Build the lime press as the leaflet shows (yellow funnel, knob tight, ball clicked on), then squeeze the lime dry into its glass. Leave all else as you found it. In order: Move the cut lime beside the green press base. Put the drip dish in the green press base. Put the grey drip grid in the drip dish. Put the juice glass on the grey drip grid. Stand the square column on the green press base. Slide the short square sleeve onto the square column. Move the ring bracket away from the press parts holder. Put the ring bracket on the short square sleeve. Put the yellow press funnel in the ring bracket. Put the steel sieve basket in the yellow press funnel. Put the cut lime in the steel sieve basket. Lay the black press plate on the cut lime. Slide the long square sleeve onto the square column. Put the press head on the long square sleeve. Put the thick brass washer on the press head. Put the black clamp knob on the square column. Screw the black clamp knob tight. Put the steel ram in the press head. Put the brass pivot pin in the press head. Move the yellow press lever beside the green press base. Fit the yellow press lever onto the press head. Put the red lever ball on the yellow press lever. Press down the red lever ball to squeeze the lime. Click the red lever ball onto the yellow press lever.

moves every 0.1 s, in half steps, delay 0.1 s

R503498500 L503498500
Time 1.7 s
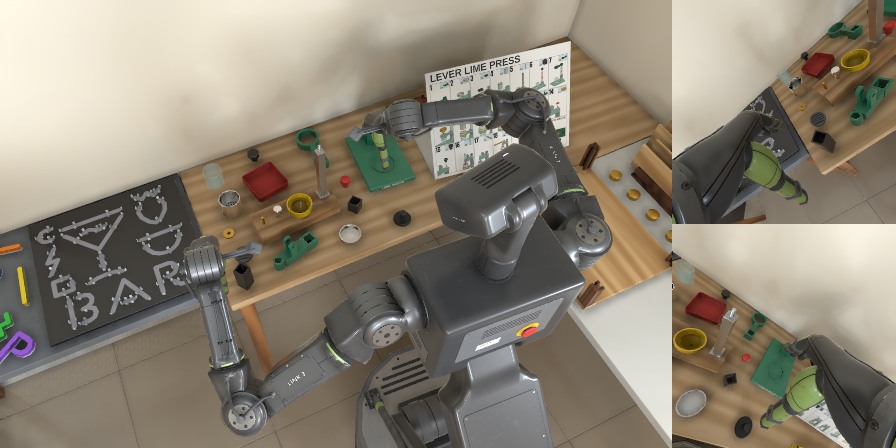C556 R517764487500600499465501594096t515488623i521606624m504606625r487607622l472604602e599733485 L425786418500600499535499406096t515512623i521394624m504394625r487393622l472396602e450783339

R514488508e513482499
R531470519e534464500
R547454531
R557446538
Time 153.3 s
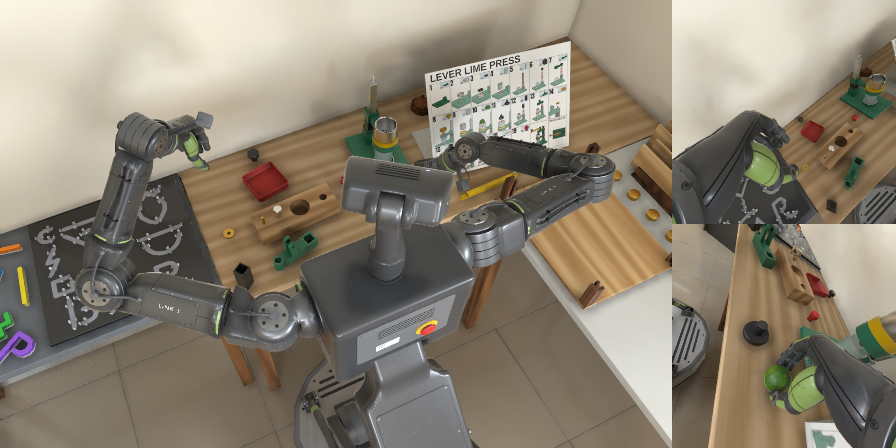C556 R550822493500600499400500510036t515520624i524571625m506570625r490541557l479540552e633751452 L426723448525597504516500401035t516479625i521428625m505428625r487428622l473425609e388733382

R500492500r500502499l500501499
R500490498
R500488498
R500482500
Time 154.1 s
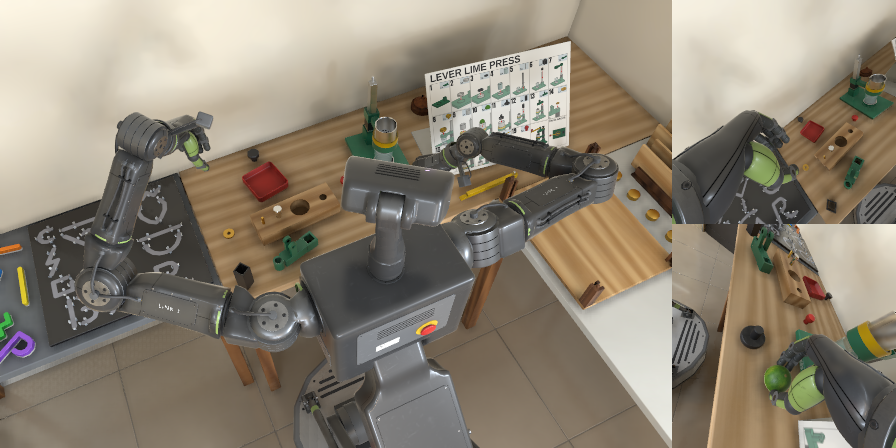C556 R550817493500600499400500510036t515520624i524571625m506570625r490543556l478542551e634750451 L426723448525597504516500401035t516479625i521428625m505428625r487428622l473425609e388733382

hold
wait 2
R495464503
R490430511
R482410519502502500500
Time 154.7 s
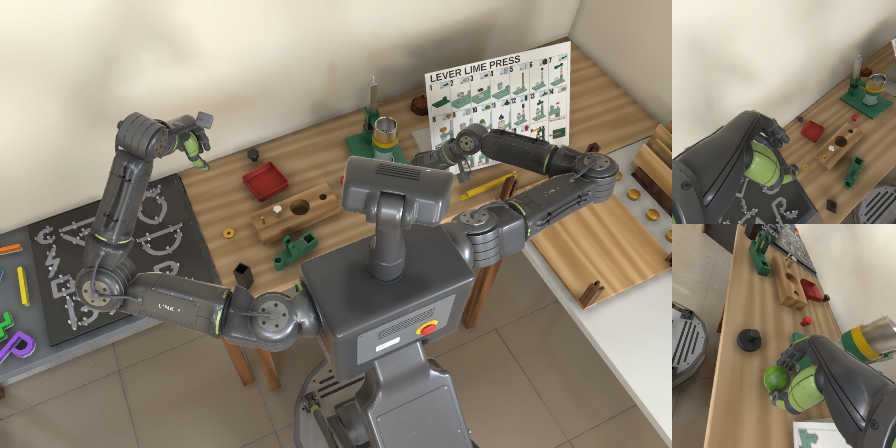C556 R549812494500600499400500510036t515520624i524571625m506570625r490543556l478542551e634750451 L426723448525597504516500401035t516479625i521428625m505428625r487428622l473425609e388733382

R475404526
R472402529500504502500
R470402530
R470402532500502500500
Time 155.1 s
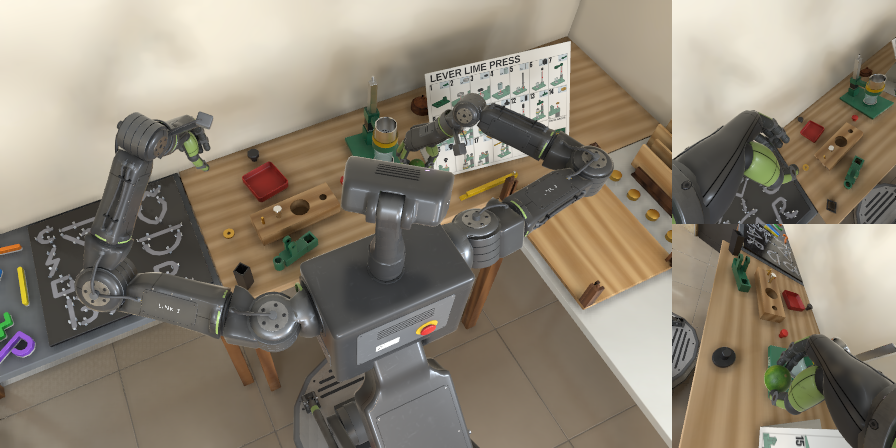C556 R544792500499600500401499512036t515520624i524571625m506570625r490543556l478542551e631749456 L426723448525597504516500401035t516479625i521428625m505428625r487428622l473425609e388733382

R467404535502504500500
R457418545502504501500e448490560
R445438556502504501500e437488564
R439468564502506501500e436494558
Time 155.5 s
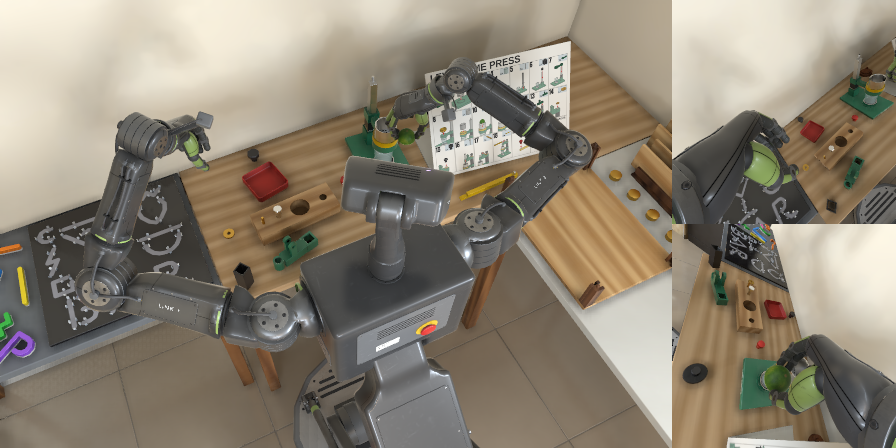C556 R535773509499600501401499514036t515520624i524571625m506570625r490543556l478542551e622749467 L426723448525597504516500401035t516479625i521428625m505428625r487428622l473425609e388733382

R441494563502506501500e438500550
R461514542502504500500
R482524519
R497518505
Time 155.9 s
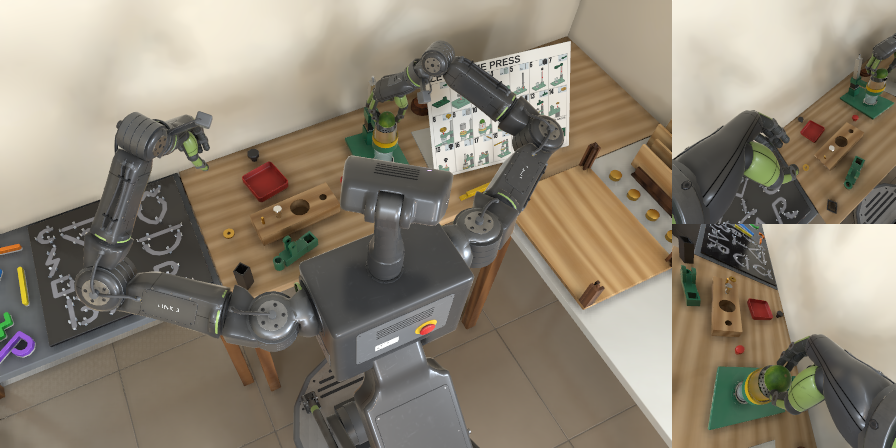C556 R525773521499600501402499518036t515520624i524571625m506570625r490543556l478542551e609748478 L426723449525597504516500401035t516479625i521428625m505428625r487428622l473425609e388733382

hold
R501500498
hold
hold
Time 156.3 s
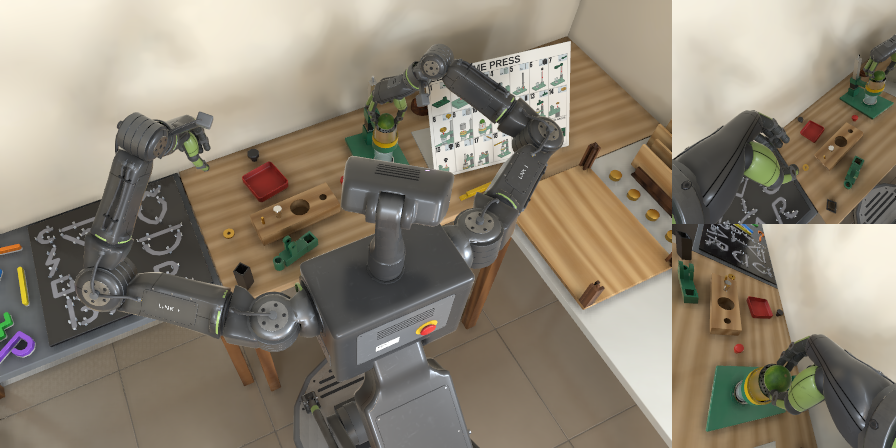C556 R525775521499600502402499518036t515520624i524571625m506570625r490543556l478542551e608749478 L426723448525597504516500401035t516479625i521428625m505428625r487428622l473425609e388733382

hold
hold
R501498496504500501500
R501498496506500501500
R501498496508500500500
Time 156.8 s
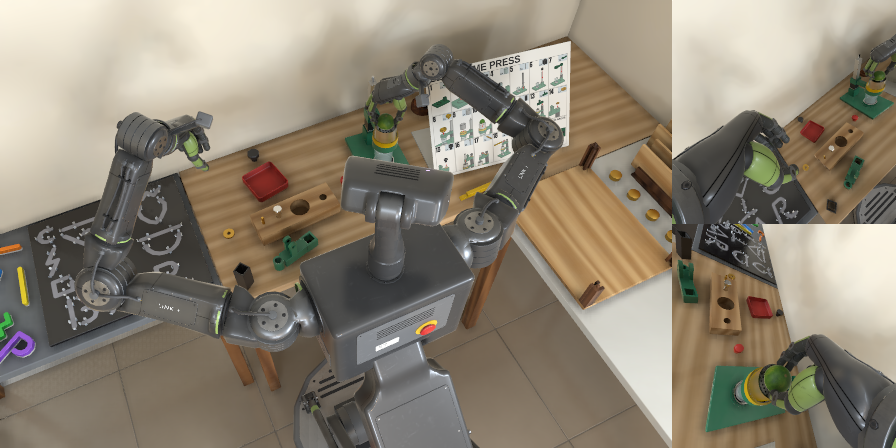C556 R524775521499600503402498518036t515520624i524571625m506570625r490543556l478542551e609749478 L426723448525597504516500401035t516479625i521428625m505428625r487428622l473425609e388733382

R501500496506500501500
R501504498504500501500
R501504498
R501502498
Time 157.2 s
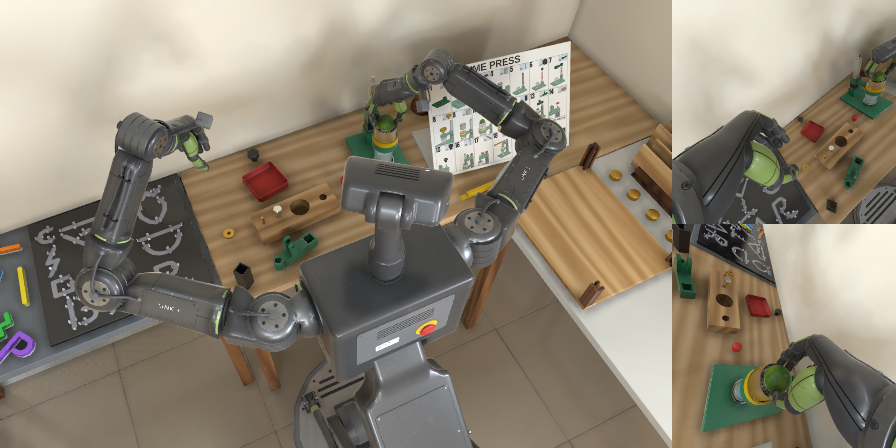C556 R525776521498600508402497518036t515520624i524571625m506570625r490543556l478542551e610749477 L426723448525597504516500401035t516479625i521428625m505428625r487428622l473425609e388733382

hold
hold
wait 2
Rt500510499i499495499m500495499
Rt499500500i500499500m500499500
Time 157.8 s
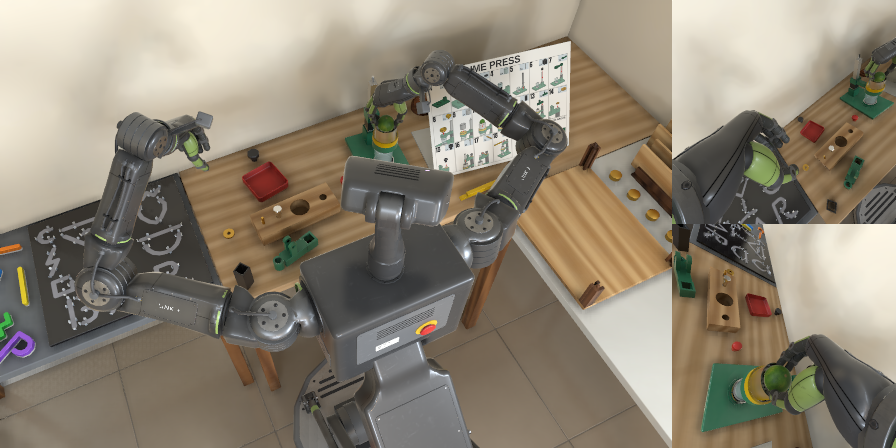C556 R525776521498600508402497518036t515520624i524571625m506570625r490543556l478542551e611750477 L426723448525597504516500401035t516479625i521428625m505428625r487428622l473425609e388733382

Rt500498500i500502500m500502500
Rt500497500i500504500m500504500
Ri500504500m500504500
Ri500503500m500504500r500499501l500499501
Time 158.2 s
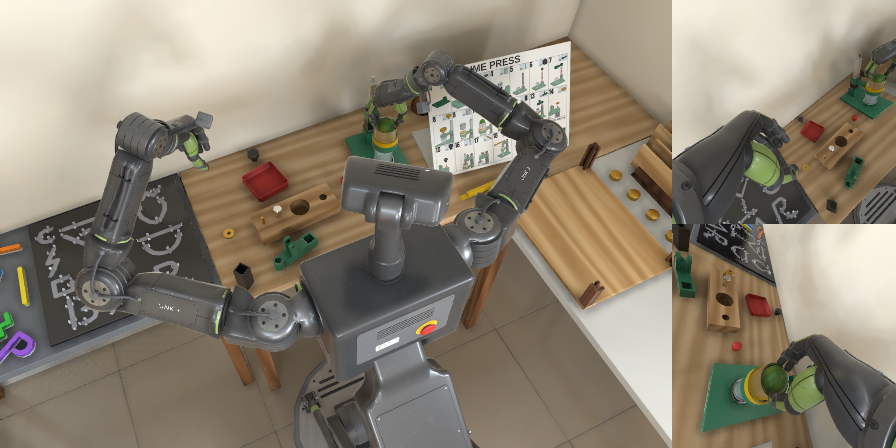C556 R525776521498600508402497518042t515517625i524574625m506573625r490543556l478542551e611750477 L426723448525597504516500401035t516479625i521428625m505428625r487428622l473425609e388733382

Rt500500499i500502500r500499502
Rt500501500r500498506l500499504
R501488498r500499504l501499504
R501472496r500499503l501499506
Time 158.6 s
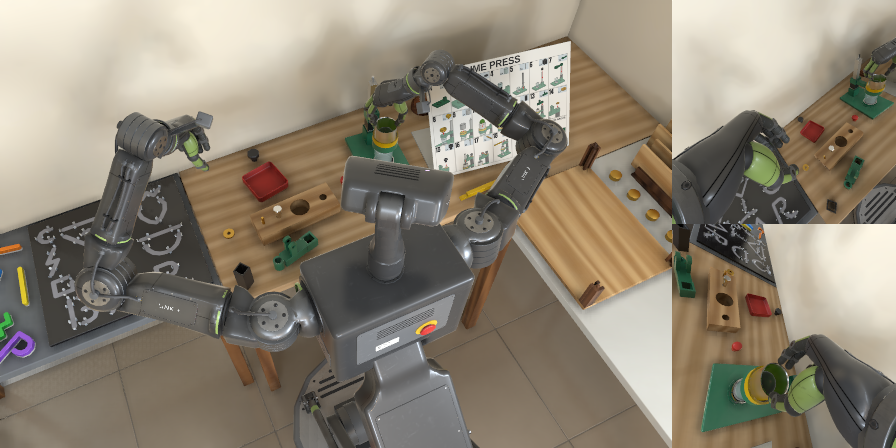C556 R525776521498600508402497518045t515516624i524576625m506576625r490541560l478540553e611750477 L426723448525597504516500401035t516479625i521428625m505428625r487428622l473425609e388733382

R501456494r500498503
R501446494r500498503l500499504
R501448494r500499503l500500502
R501462496
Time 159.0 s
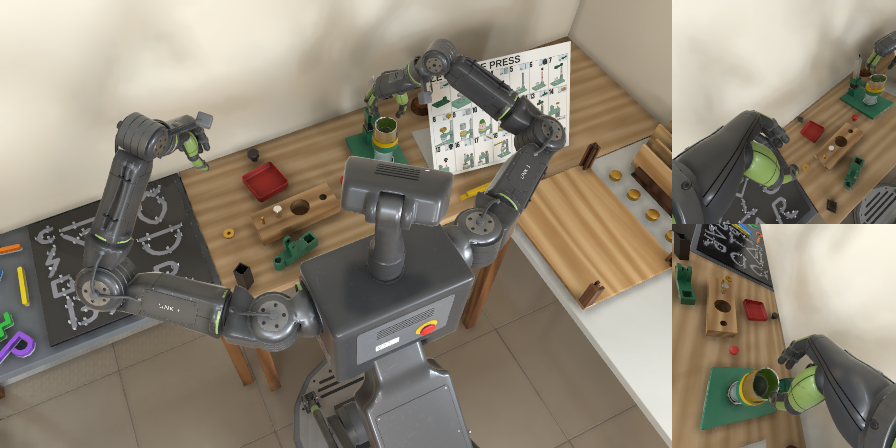C556 R525766520498600508402497518045t515517625i524576625m506576625r490539563l478539559e609747478 L426723448525597504516500401035t516479625i521428625m505428625r487428622l473425609e388733382

R501476496
Rr500501501
R501496498r500501501
Rr500501501
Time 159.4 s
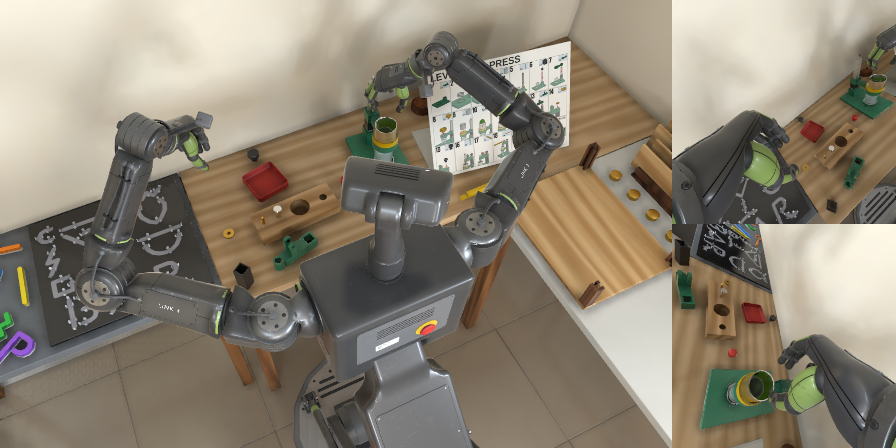C556 R525762520498600508402497518045t515517625i524576625m506576625r490540565l478539559e608745478 L426723448525597504516500401035t516479625i521428625m505428625r487428622l473425609e388733382

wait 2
R507520478500494500500i500501500m500501500
R512542454498486499500
R515554441498480499500
R515560435498478499500e538510470
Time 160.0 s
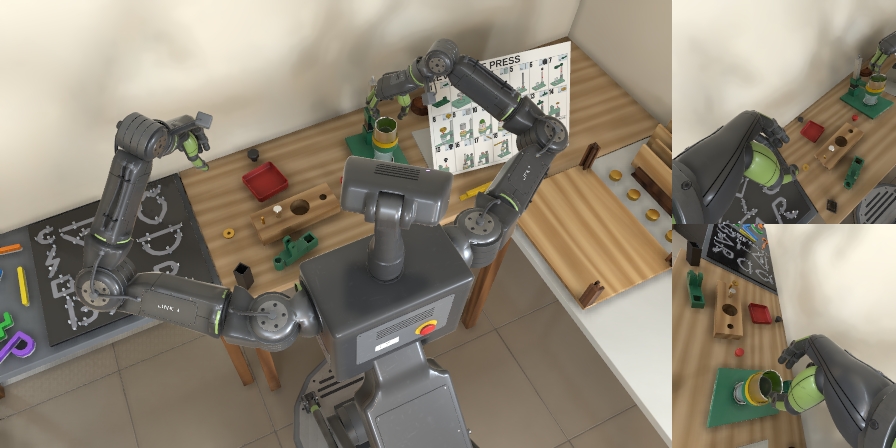C556 R526767515499600507401498513045t515517625i524577625m506577625r490540566l478539559e611747476 L426723448525597504516500401035t516479625i521428625m505428625r487428622l473425609e388733382

R519564432498476499500e539508466
R519564432496476499500e535514467
R517564432496476499500
R517564432498476499500
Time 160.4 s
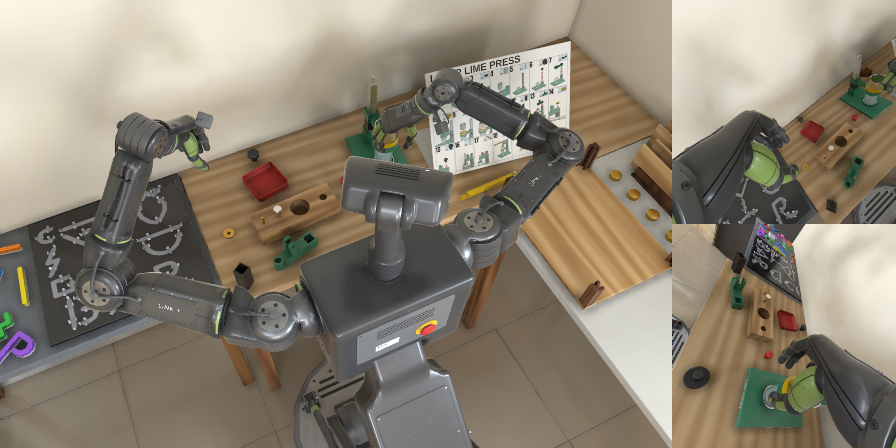C556 R530781500498600505400499495045t515517625i524577625m506577625r490540566l478539559e620750469 L426723448525597504516500401035t516479625i521428625m505428625r487428622l473425609e388733381

R516564430498476499500
R517562432496478499500
R516560437496478499500
R515554443498480499500
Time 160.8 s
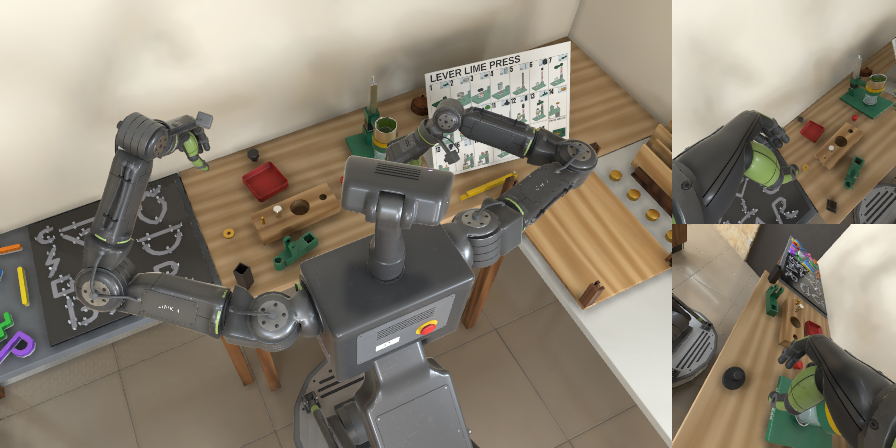C556 R534796485499600502403499477045t515517625i524577625m506577625r490540566l478539559e626752463 L426723448525597504516500401035t516479625i521428625m505428625r487428622l473425609e388733381

R512542456498486499500
R508526471498490499500
R503512485
hold
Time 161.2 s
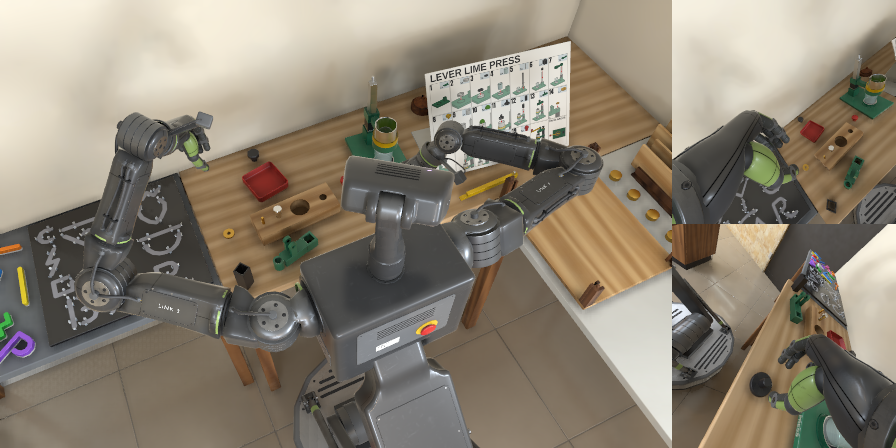C556 R536805476499600500406499466045t515517625i524577625m506577625r490540566l478539559e628753459 L426723448525597504516500401035t516479625i521428625m505428625r487428622l473425609e388733381

hold
hold
hold
R499516502t500505500i500495500m500495500
R497534505
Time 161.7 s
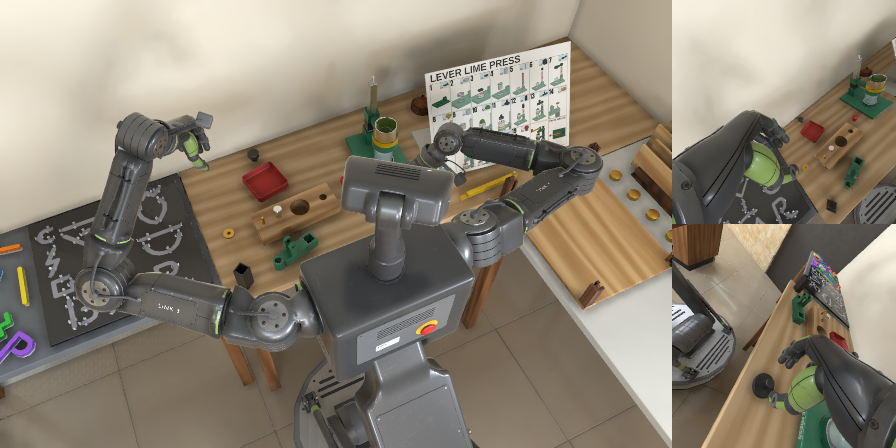C556 R536806475499600500406499465045t515517625i524577625m506577625r490540566l478539559e628753459 L426723448525597504516500401035t516479625i521428625m505428625r487428622l473425609e388733381

R499540504t500505500i500495500m500495500
R499538502t500505500i500495500m500495500
R500530498t500504500i500495500m500495500
R500520498500500500500t500505500i500495500m500495500
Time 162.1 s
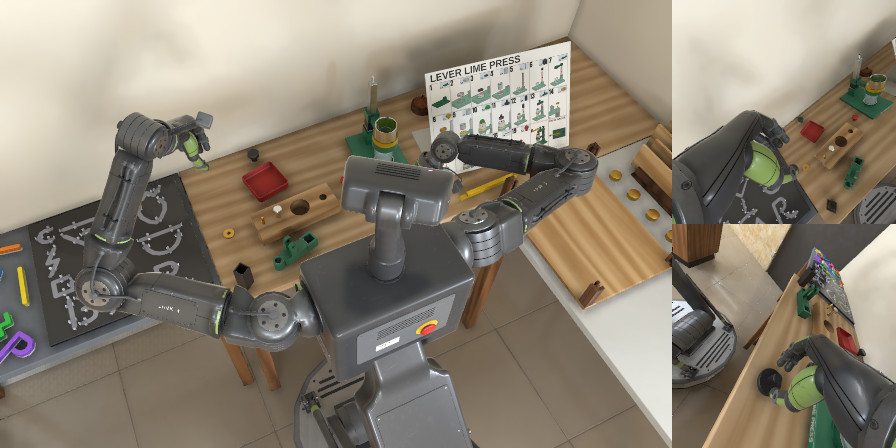C556 R536815476499600500406499465032t515523625i524570625m506570626r490540566l478539559e627756460 L426723448525597504516500401035t516479625i521428625m505428625r487428622l473425609e388733381

R500510500t500505500i500495500m500495500
Rt500505500i500495500m500495500
Rt500505500i500495500m500495500
Rt500505500i500495500m500495500
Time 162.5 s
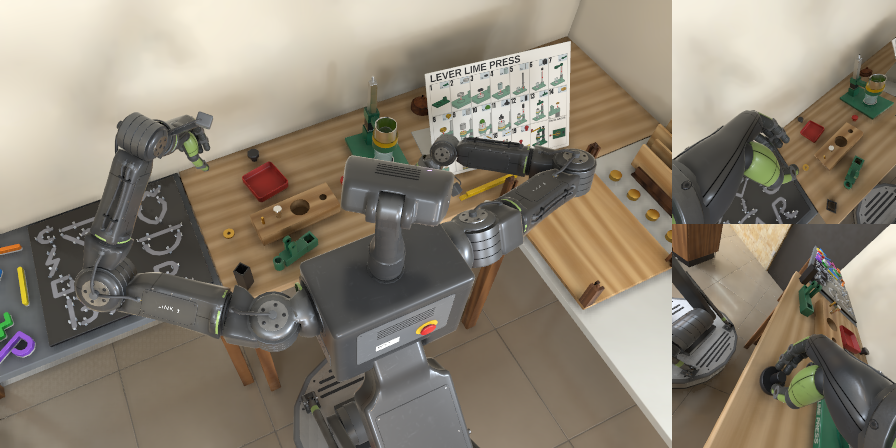C556 R536817476499600499406499465020t515529625i524564625m506564626r490540566l478539559e627757461 L426723448525597504516500401035t516479625i521428625m505428625r487428622l473425609e388733381

Rt500505500i500495500m500495500
Rt500505500i500495500m500494500
Rt500500499i500499500m500494500
R501498498t500500499m500494499
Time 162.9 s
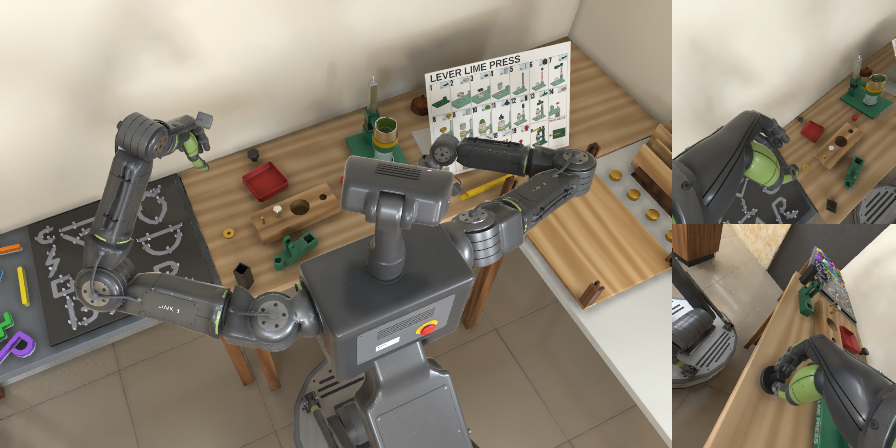C556 R536817476499600500406499465012t515532625i524560626m506558626r490540566l478539559e627757461 L426723448525597504516500401035t516479625i521428625m505428625r487428622l473425609e388733381

Rt500508498i499496499m500498499
Rt501516496i498493498m500497498r500500498l501500498
R500494498t501513497i499495498m500499498r500500497
R500470498t501512497i499493498m500496498l501500497
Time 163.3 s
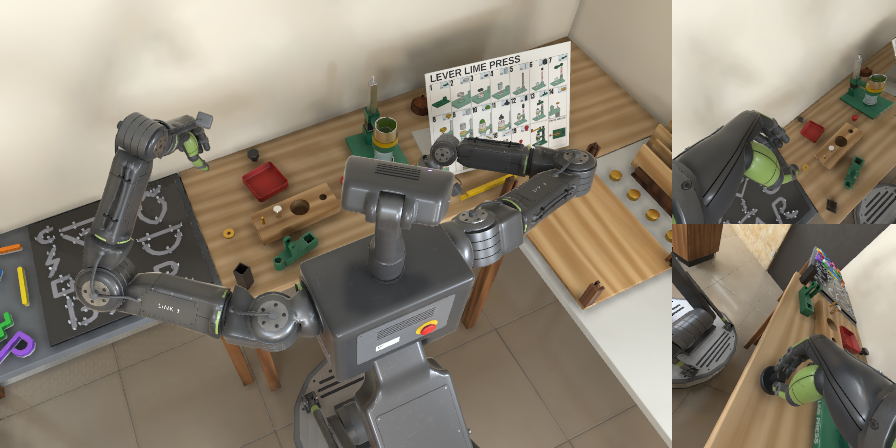C556 R536817476499600499406499465010t515533625i524560626m506557626r490540565l479539558e627757461 L426723448525597504516500401035t516479625i521428625m505428625r487428622l473425609e388733381

R500442502t501513496i499492497m500495497r500500497
R497422515500502500500t501514496i498491497m500494497r500500497l500500498
R493412530500506500500t502514496r500500497l500500498
R487408542500508500500r500500497l500500498
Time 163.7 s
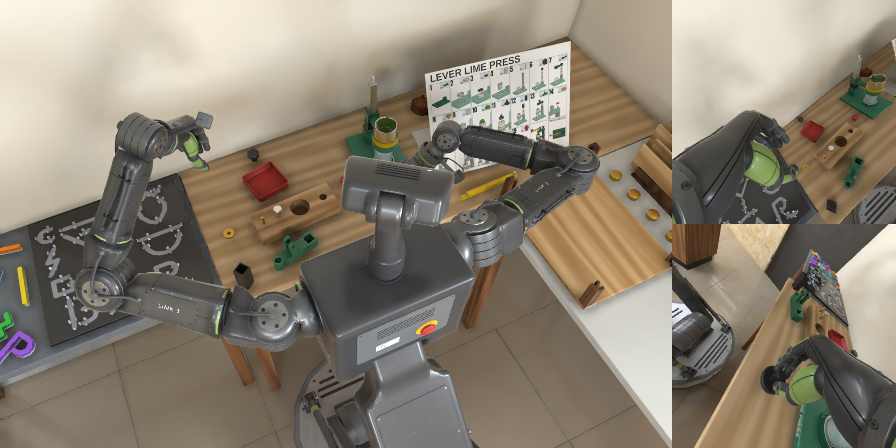C556 R535804478499600500406499466009t514534625i524559626m506557625r490540561l479540556e627754461 L426723448525597504516500401035t516479625i521428625m505428625r487428622l473425609e388733381

R486410546500508500500t503516495i498491497m499493497l500501498e480486527
R487408548500510500500t503518494i498490497r500501497l500501498e474482531
R487408550500510500500i498489496m499492496l500501498e469482534
R486412555502510501500t503518494l500501498
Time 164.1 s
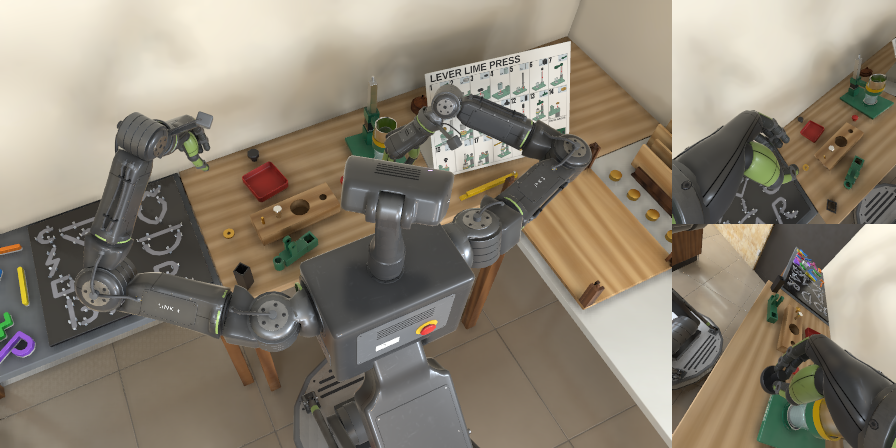C556 R532784489499600500404499473009t515535625i524560626m506556625r491540558l479541553e622751466 L426723448525597504516500401035t516479625i521428625m505428625r487428622l473425609e388733381

R486418561502510501500m500493497r499501499
R482432572502514500500m500494497l500501499
R479450583502516500500
R476468588502516501500r500502499
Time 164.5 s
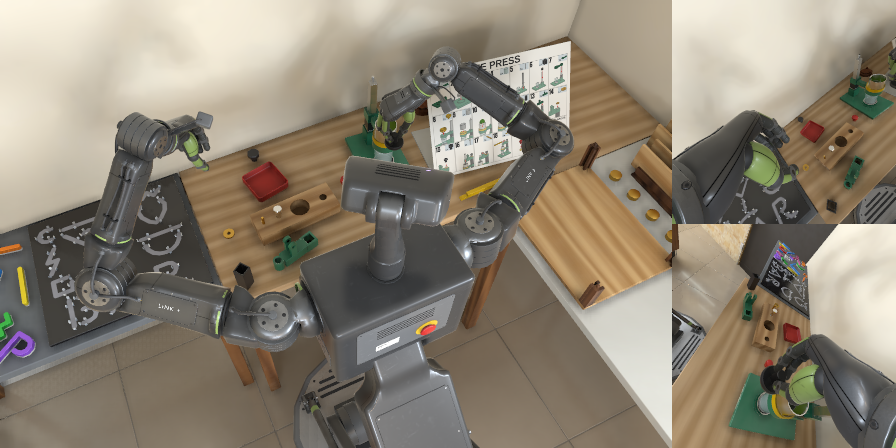C556 R529768505499600501402499482008t515535625i525559626m506555625r490541557l478542551e613748475 L426723448525597504516500401035t516479625i521428625m505428625r487428622l473425609e388733382

R479482583502514501500
R486504555502510500500
R493520524502506500500
R499518506
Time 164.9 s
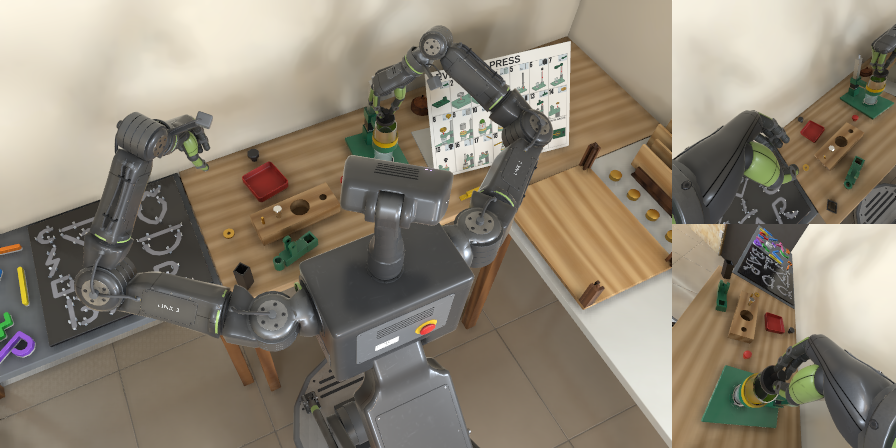C556 R524767520499600501400499491008t515535625i525559626m505555625r490543556l478542551e603747481 L426723448525597504516500401035t516479625i521428625m505428625r487428622l473425609e388733381

hold
hold
hold
hold
R505510503496500501500e504498499
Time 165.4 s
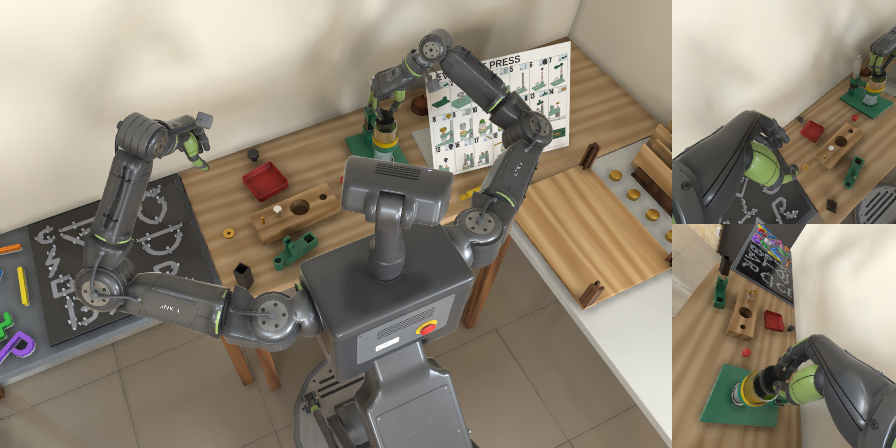C556 R524768520499600502400499492008t515535625i525559626m505555625r490543556l478542551e603748481 L426723448525597504516500401035t516479625i521428625m505428625r487428622l473425609e388733381

R509520504494500501500i497488496m500495498
R507522503496500501500
R502518500
R500516498
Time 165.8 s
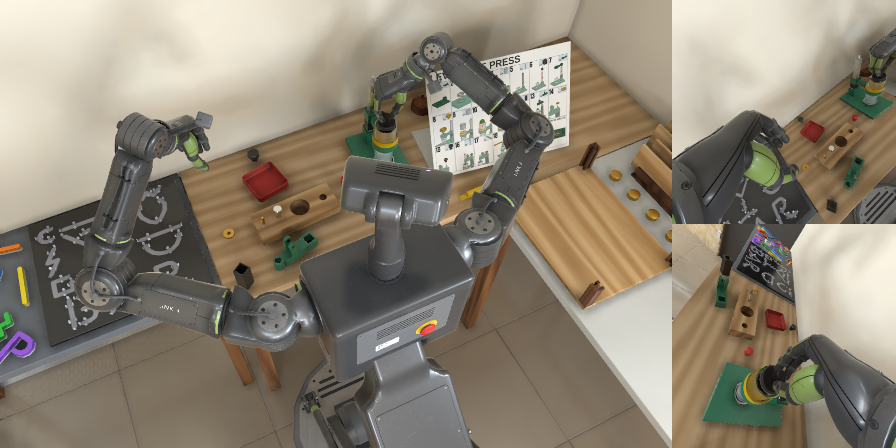C556 R525772521498600499400498492008t515535625i524560626m505556625r490543556l478542551e604748481 L426723448525597504516500401035t516479625i521428625m505428625r487428622l473425609e388733381

R500516498
R501516498
R501512498
R500506498
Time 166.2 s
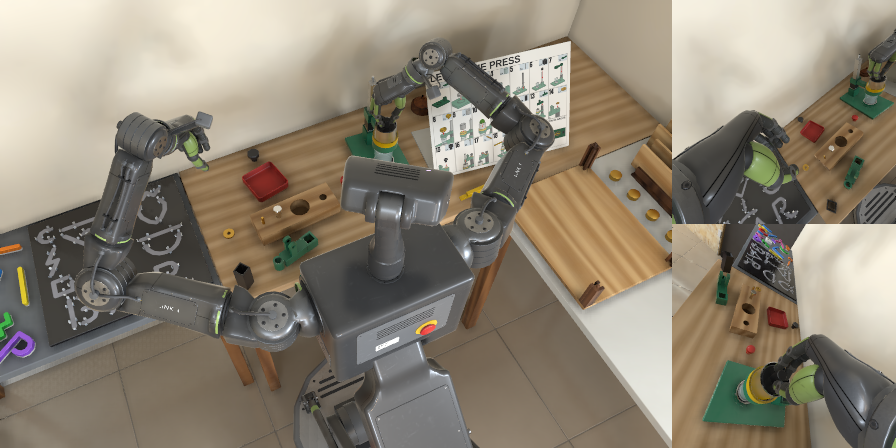C556 R525776521498600499400498492008t515535625i524560626m505556625r490543556l478542551e605750480 L426723448525597504516500401035t516479625i521428625m505428625r487428622l473425609e388733382

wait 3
Ri497487495
hold
hold
Rt502509497i499493498m500498499
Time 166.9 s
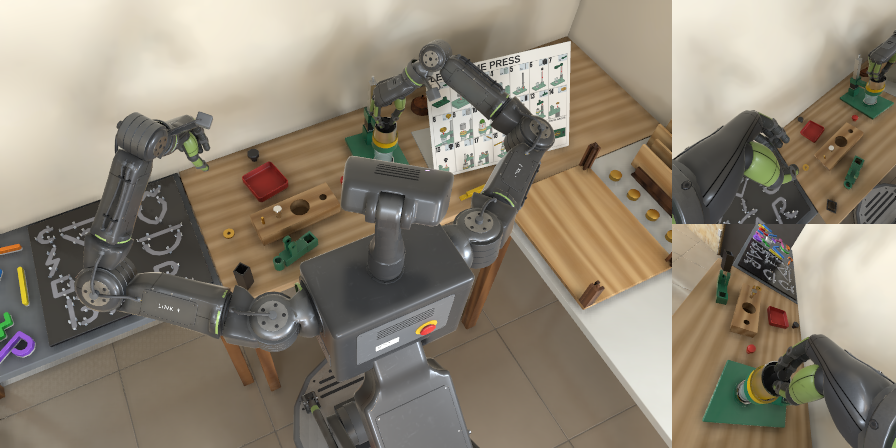C556 R525777521498600499400498492008t515535625i524560626m505556625r490543556l478542551e605750480 L426723448525597504516500401035t516479625i521428625m505428625r487428622l473425609e388733382

R502498500t500501500i501500500m500501500
Rt500498500i500502500m500502500
R500498498t500496500i499504500m500504500
Rt500491499i500509499m500511500r500499502l500499501
R501492498t500491499i499508499m500512500r500497503l500500503
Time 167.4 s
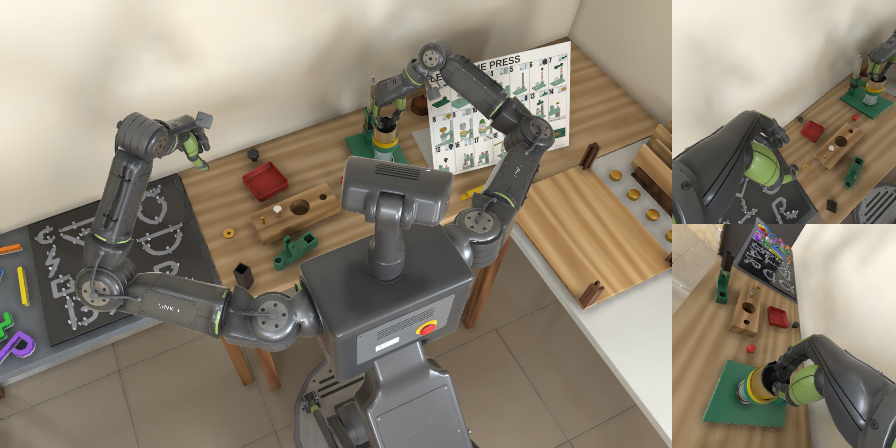C556 R525777521498600499400498492015t515531625i524563626m505559625r490543556l478542551e605750480 L426723448525597504516500401035t516479625i521428625m505428625r487428622l473425609e388733382

R501470498t500495500i500504500m501508501r500499505l500499503
R501450498t500499500i499500500m501502500r500499503l501498506
R501448498r500501505
R501458498m500499500r500499505l500500503
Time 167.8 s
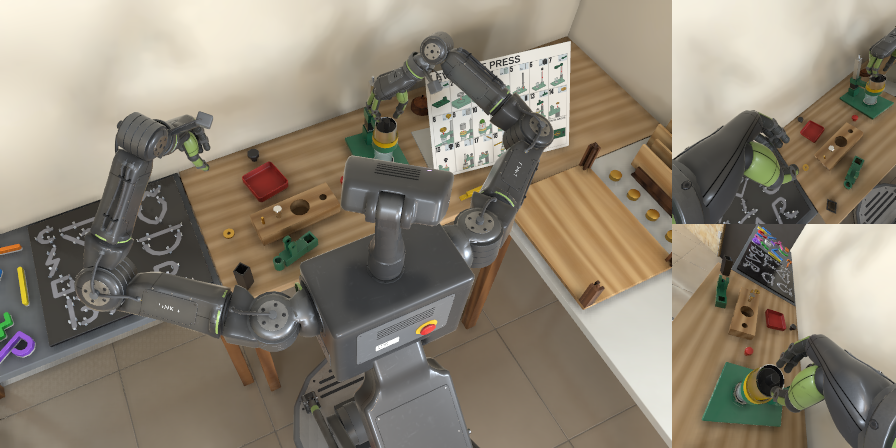C556 R525770521498600499400498492029t515525624i524568626m506568625r490541561l478540556e604749481 L426723448525597504516500401035t516479625i521428625m505428625r487428622l473425609e388733382

R501474498r500499505l500500502
Rr500500502
Rr500500501
hold
R497500495t500494500i500506500m500507500
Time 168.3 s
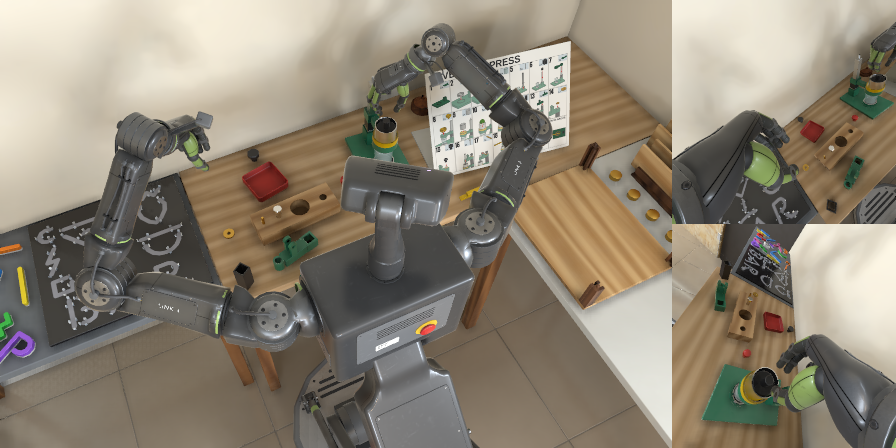C556 R526766521498600499400498492028t515525624i524568625m506568625r490540566l478539559e603746482 L426723448525597504516500401035t516479625i521428625m505428625r487428622l473425609e388733382

R476508475498504500500t500485500i500515500m500516500
R452516452496510501500
R438520437494512501500e499500502
R430522428494514501500e490502502
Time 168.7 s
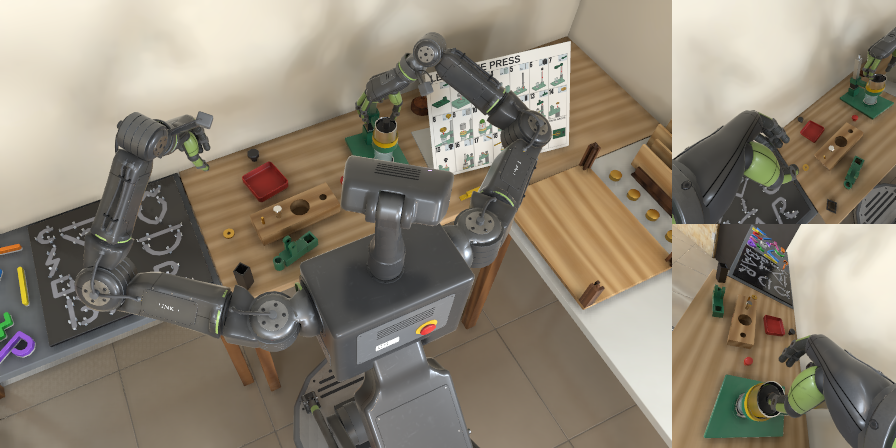C556 R518769514498600497400498497055t515512624i524582625m506582626r490540566l478539559e602748482 L426723448525597504516500401035t516479625i521428625m505428625r487428622l473425609e388733381

R427522427494514501500e485506508
R427524425494514501500
R429524424494514501500
R429526426492514502500
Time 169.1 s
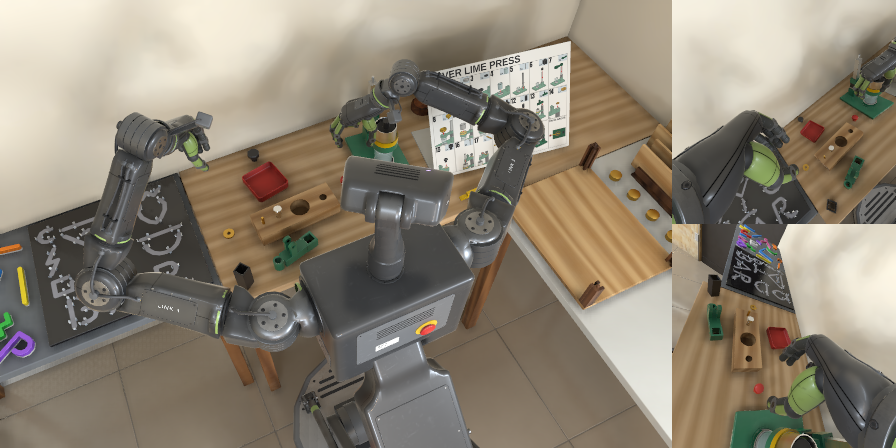C556 R502774498497600493400498507058t515510624i524583625m506584625r490540566l478539559e599748484 L426723448525597504516500401035t516479625i521428625m505428625r487428622l473425609e388733381

R427524427493514504500
R427524425495514503500
R427524425494514501500e435502520
R429524426494514501500e428496517
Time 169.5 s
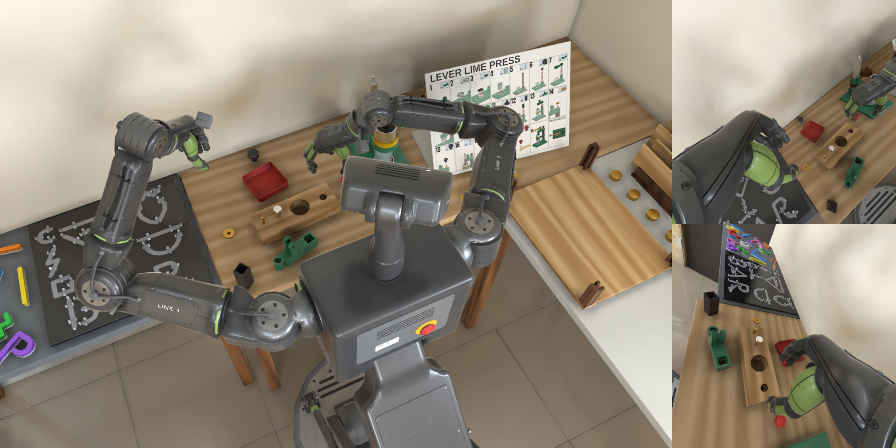C556 R486780481495599489402497518058t515510624i524583625m506584625r490540566l478539559e588750488 L426723448525597504516500401035t516479625i521428625m505428625r487428622l473425609e388733382

R429522426494514501500
R429522426494514501500
R429524426493514504500
R429526426493516504500
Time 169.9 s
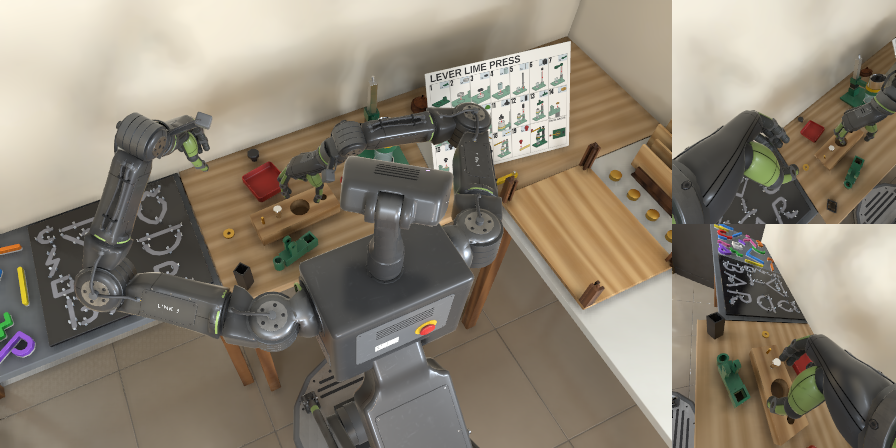C556 R469786465493599485404498528058t515510624i524583625m506584625r490540566l478539559e571750491 L426723448525597504516500401035t516479625i521428625m505428625r487428622l473425609e388733381

R429524426494516501500
R430524428494514501500
R429524426494514501500
R431524426494514501500e403512472
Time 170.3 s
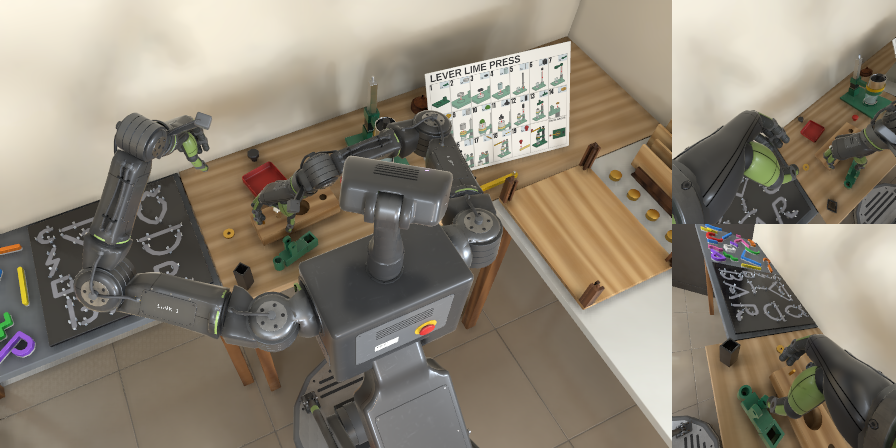C556 R453792449490598481408499539058t515510624i524583625m506584625r490540566l478539559e549754489 L426723448525597504516500401035t516479625i521428625m505428625r487428622l473425609e388733381

R434522429495514503500
R439520434495512503500
R453516449496510501500
R470510468498506500500
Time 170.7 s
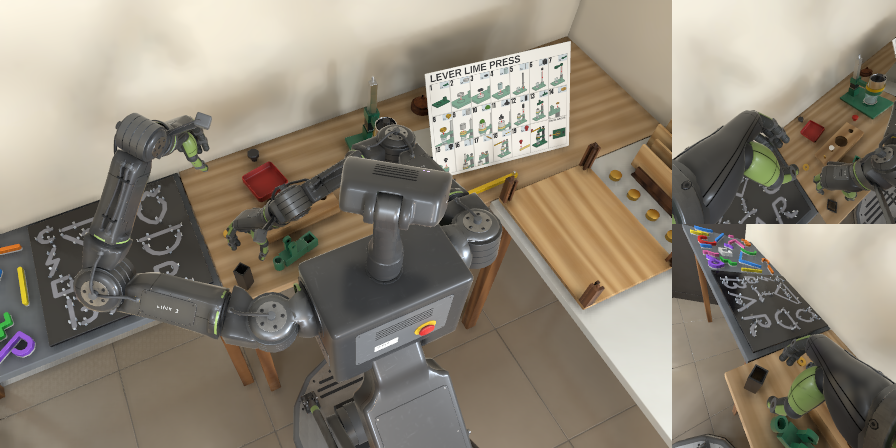C556 R438797433488597478412500547058t515510624i524583625m506584625r490540566l478539559e529758482 L426723448525597504516500401035t516479625i521428625m505428625r487428622l473425609e388733382

R488504484
hold
hold
hold
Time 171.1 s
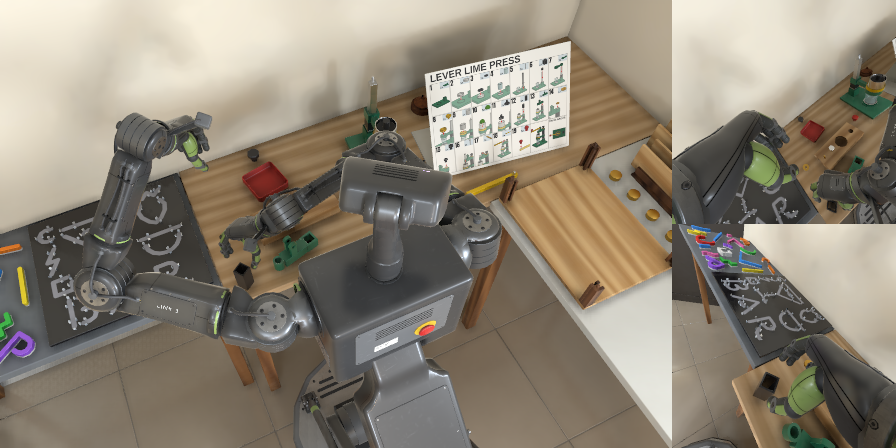C556 R435798431487597478413500549058t515510624i524583625m506584625r490540566l478539559e523759479 L426723448525597504516500401035t516479625i521428625m505428625r487428622l473425609e388733382

hold
hold
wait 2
R504498501
hold
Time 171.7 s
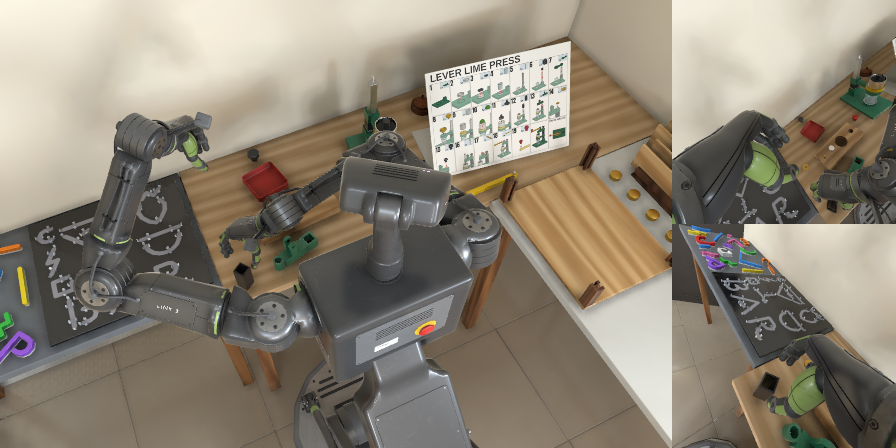C556 R435798431487597478413500549058t515510624i524583625m506584625r490540566l478539559e523759479 L426723448525597504516500401035t516479625i521428625m505428625r487428622l473425609e388733382

hold
hold
R503514495498502500500t500506500i500495500m500495500
R502532491
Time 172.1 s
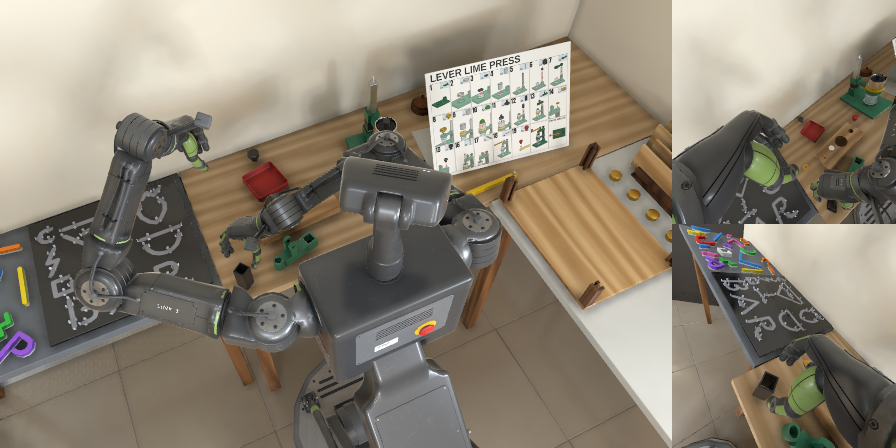C556 R436798431487597478413500549058t515510624i524583625m506584625r490540566l478539559e524759479 L426723448525597504516500401035t516479625i521428625m505428625r487428622l473425609e388733382

R500538490498500500500t500506500i500495500m500495500
R500534492t500504500i500495500m500495500
R500526492t500504500i500495500m500495500
R501520494i500495500m500495500
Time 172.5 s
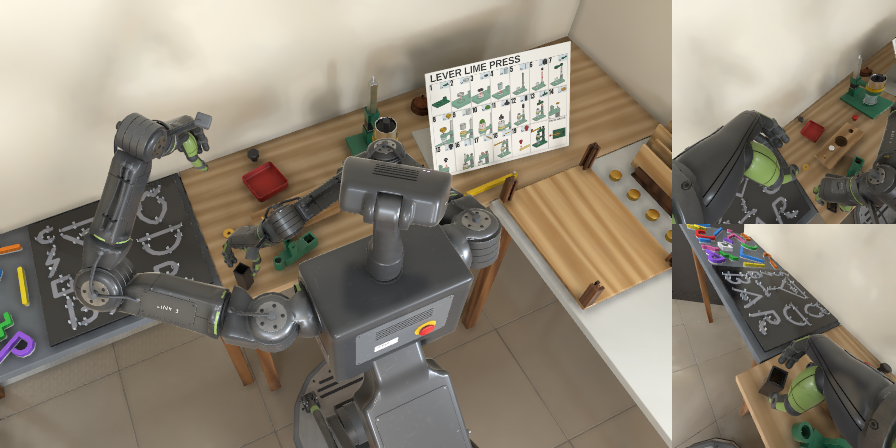C556 R435806429487596476413500550044t515517624i524576625m506577625r490540566l478539559e524764478 L426723448525597504516500401035t516479625i521428625m505428625r487428622l473425609e388733382

R499510496500500500500t500503500i500495500m500495500
Rt500504500i500495500m500495500
R504498499i500495500m500495500
Rt500504500i500495500m500495500
